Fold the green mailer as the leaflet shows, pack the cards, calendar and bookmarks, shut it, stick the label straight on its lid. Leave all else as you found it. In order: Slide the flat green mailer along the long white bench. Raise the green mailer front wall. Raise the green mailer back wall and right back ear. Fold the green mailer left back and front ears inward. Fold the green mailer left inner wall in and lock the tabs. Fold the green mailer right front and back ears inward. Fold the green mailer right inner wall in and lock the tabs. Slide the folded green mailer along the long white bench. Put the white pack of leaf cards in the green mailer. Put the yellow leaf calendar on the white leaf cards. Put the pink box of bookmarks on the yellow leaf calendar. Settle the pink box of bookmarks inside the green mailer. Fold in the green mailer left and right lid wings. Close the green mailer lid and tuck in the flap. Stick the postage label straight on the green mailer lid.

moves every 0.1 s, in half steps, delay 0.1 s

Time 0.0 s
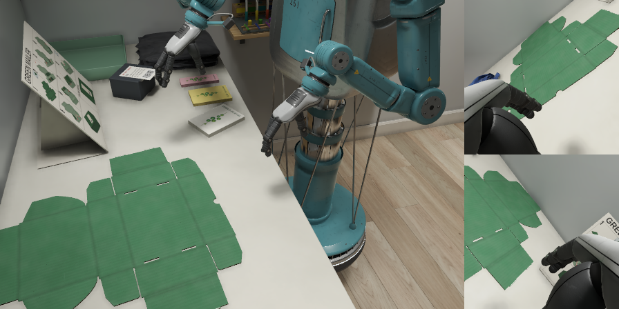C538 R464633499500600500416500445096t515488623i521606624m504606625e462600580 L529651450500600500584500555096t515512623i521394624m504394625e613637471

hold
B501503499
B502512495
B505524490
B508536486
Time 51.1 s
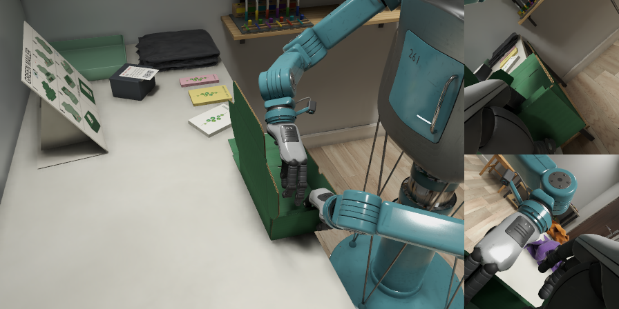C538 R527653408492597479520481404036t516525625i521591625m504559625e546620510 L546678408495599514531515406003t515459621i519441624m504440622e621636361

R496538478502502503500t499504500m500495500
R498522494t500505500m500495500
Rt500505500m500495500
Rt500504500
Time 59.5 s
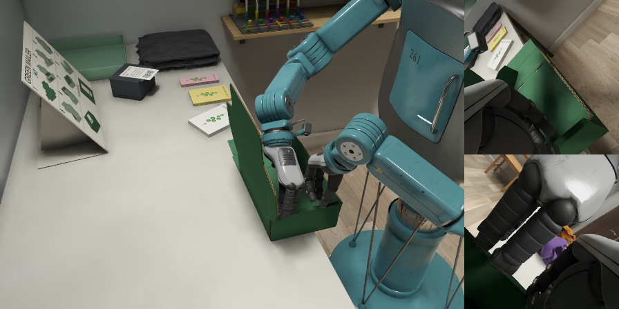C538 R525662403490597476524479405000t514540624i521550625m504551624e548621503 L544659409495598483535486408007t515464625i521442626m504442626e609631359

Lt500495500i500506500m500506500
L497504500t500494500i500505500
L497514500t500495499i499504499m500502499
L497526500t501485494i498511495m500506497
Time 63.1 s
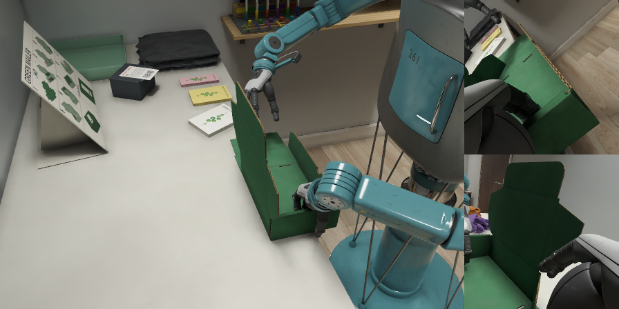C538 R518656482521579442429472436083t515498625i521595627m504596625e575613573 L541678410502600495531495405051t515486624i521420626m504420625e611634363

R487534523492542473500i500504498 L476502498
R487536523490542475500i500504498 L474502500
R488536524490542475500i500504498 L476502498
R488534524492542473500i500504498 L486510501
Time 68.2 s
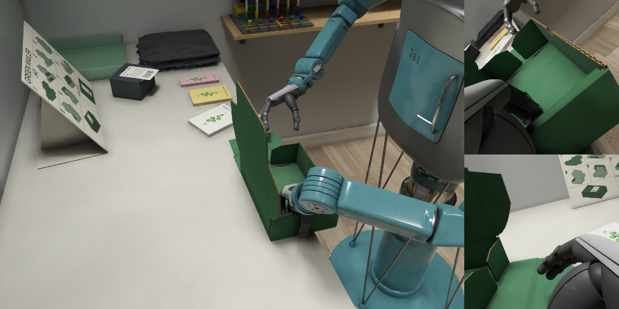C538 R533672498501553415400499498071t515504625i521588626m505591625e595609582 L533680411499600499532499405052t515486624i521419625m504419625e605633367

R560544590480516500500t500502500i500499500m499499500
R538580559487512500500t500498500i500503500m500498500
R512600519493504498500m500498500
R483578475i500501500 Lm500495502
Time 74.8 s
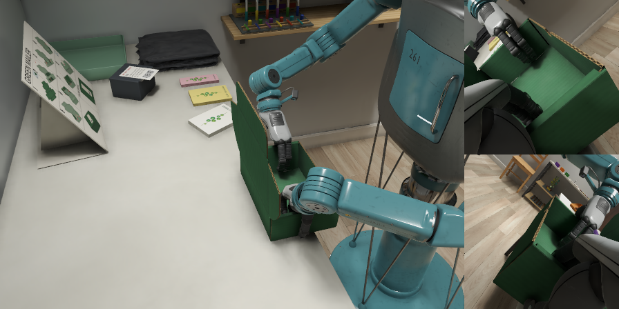C538 R529679464503599485519484403023t516534622i521571625m504573625e567631547 L533680411500600499531499405049t516486624i521421625m504422625e605634367

R496504495522498503500t501509497
R497506492532498506500t501510497i499483496 Lt500501501m501501501
R495510494536500507500t501513496i499484495
R496514498531500507500t501516495 Lt500501500m501500501
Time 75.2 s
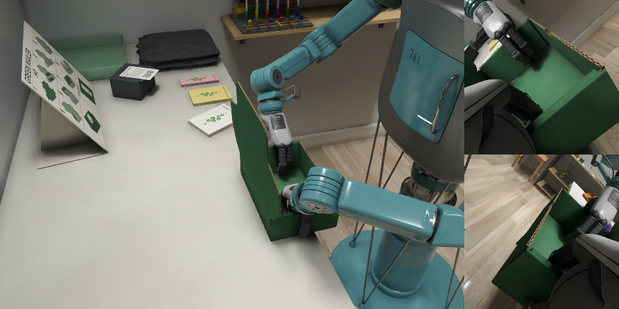C538 R529679464500600500521500402023t516531623i521568625m504570624e564630544 L533680411500600498531499405050t515486624i521421625m504422625e605633367

R496514501522500506500t501518494 Li499494501
R494514505514500502500t501520492m500498500 Lm501500501
R493514508t502522492i499486497 Lm501499501
R493512511
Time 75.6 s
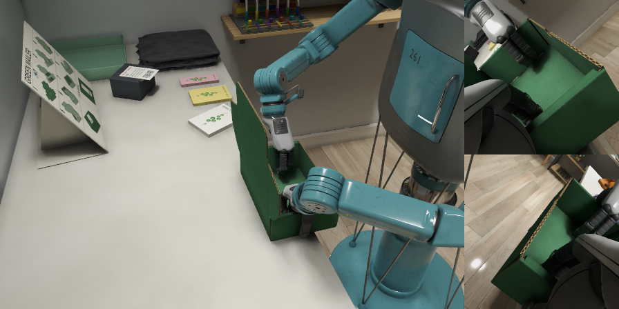C538 R529679463497599512521512403024t516530623i521567624m504570623e560629540 L533680411500600498531499405051t515487624i521420626m504421626e605633367

R493512513500502500500t502524491i499485496m500497500 Lm500499500
R493512513494500499500
R494512512490500497500t502524490i499482495m500495499 Li499495500m500499500
R493510511486500495500 Lm500499500
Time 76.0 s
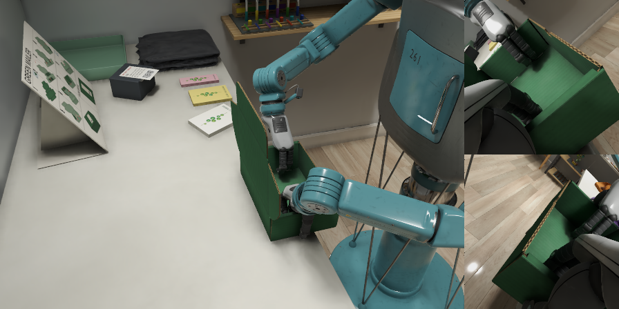C538 R529679464498600507521507402023t516532623i521568624m504570624e561629541 L533680411500600499531499405052t515487624i521419626m504421625e605633366

R493510511485500497500t502524489i499480494m500494498
R495508509483500498500 Lm500498500
R495506506483502498500t501521491 Lm500498501
R496504505485502497500t501523491i499479493m500492498
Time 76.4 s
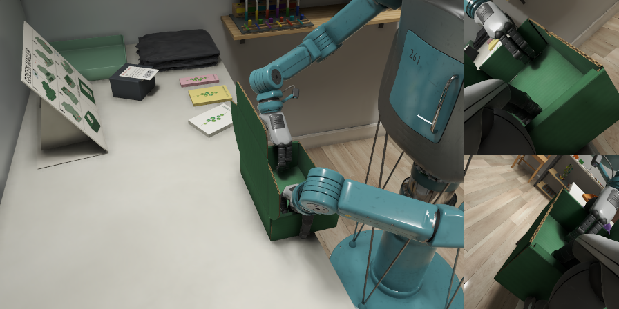C538 R529679465501600495521494402015t517536621i521565624m504567623e564630545 L533680411500600499531499405052t515487624i521419625m504421625e605633366

R495502504485500497500
R496502501488500497500 Lm500497501
Rt502521491i499483494m500495499
Li500495501
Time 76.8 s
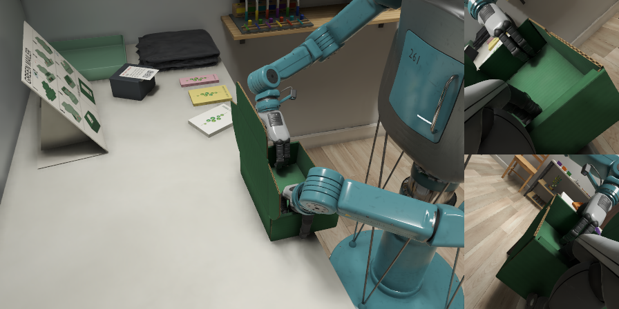C538 R528680466503599485520485403005t516540621i521558623m504561622e566630547 L533680411500600498531498405052t515487624i521420625m504421625e605633366

Rt502521491i498483494m500495499
Ri498483493 Lm499496501
L505514494i500496501
R496502495t502522490 L505482494
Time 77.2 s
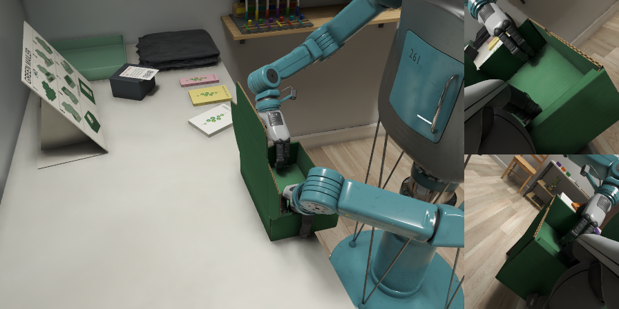C538 R529679466503599485520485403004t516540621i520558624m504560623e567630547 L533680411500600498531498405052t515487624i521419625m504420625e605633366

L505442494
L502400493i500501500m500501500
L498388504500500500500t500495500m501505499
L490396526505498504500i500502499m501506499
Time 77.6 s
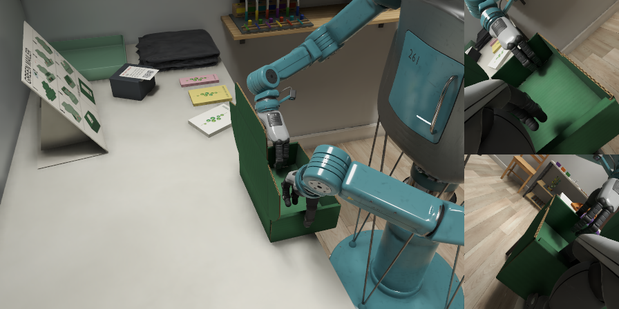C538 R528679465503599485520485403004t516541621i520558624m504561623e566630547 L534665409501600495532495405055t515487624i521416626m503418626e604631363

L480422556512498506500i500503499m500505499
L471458586519500511500t500496500i500504499m500505500
Rm500494497 L462482605521500514500i500505500m500504500
L460492612522500516500t500497500i500505500m500504500
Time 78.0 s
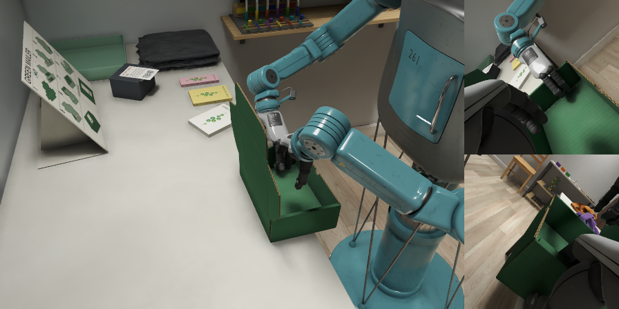C538 R528679465503599485520485403004t516541621i520558624m504561623e566630547 L529651423495600505532506406044t516482624i521420625m504424625e597629367

L457494611519500515500t500497500i500504500m500504500
L454502611515498513500t499497500i500504500m500504500e465490543
Rt502520491 L447512604507498512500t499497500i500504500m500504500e453476541
L441524591497498510500t500496500i500504500m500504500e450474559
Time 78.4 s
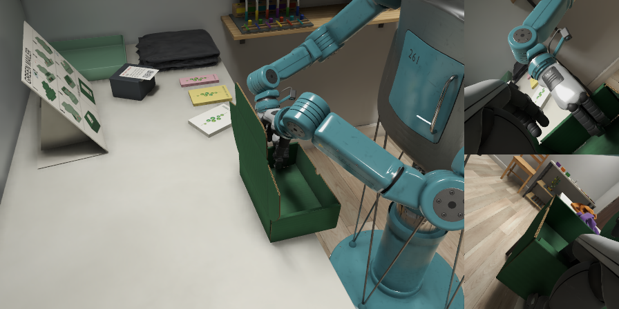C538 R528679465503599485520485403004t515541621i520558624m504561623e566630547 L519651447485597517531521407036t515478624i521425625m504429625e590630379

L449534572491498507500t500496500i500504500m500504500
L469542542t500496500i500504500m500504500
Rt502522490i500480492m501492497 L487538515497500502500t500496500i500504500m500504500
L495522504498500501500t500496500i501504500m500504500
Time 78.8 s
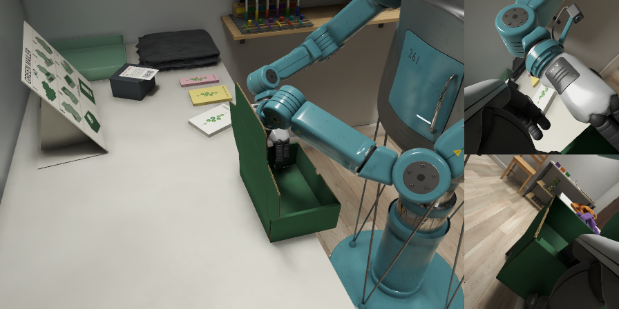C538 R528679465503599485520485403004t515540621i520558624m504561623e566630547 L510657460482597512531518407027t515474624i521430625m504434625e582626390

Lt500496500i501504500m500504500
Lt500496500i500504500m500504500
Lt500496500i500504500m500504500
Lt500496500i500504500m500504500
